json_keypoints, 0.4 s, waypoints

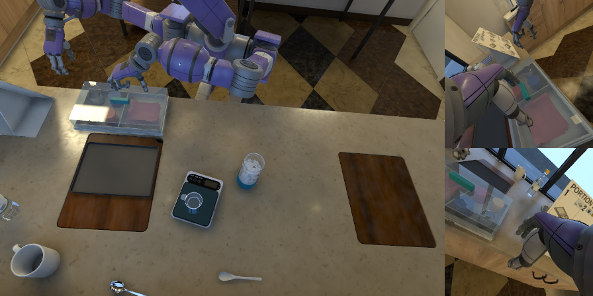R 366 -536 964, 0 0 -100, 98 18 0, 62, tips 15 8 125, 24 85 126, 6 85 125, -10 40 66. L 415 -230 1006, -1 0 -100, -25 97 0, 88, tips 15 5 124, 23 -98 126, 6 -99 126, -10 -40 66. Base. Camera 944 215 1697, -50 -7 -86, -29 95 9
{"right": {"points": [366.7, -536.5, 1083.5, 326.0, -543.8, 963.6, 406.9, -529.2, 963.4], "thumb": [14.6, 7.9, 124.6], "index": [24.0, 84.9, 125.6], "middle": [6.0, 85.3, 125.2], "ring": [-10.4, 40.2, 65.6]}, "left": {"points": [416.6, -230.3, 1125.9, 401.6, -178.0, 1006.0, 428.9, -282.8, 1005.8], "thumb": [15.5, 4.6, 124.5], "index": [23.4, -98.3, 125.6], "middle": [6.0, -99.0, 125.6], "ring": [-10.0, -40.5, 65.9]}, "base": [0.0, 0.0, 0.000]}

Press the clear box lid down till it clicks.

{"done": true}
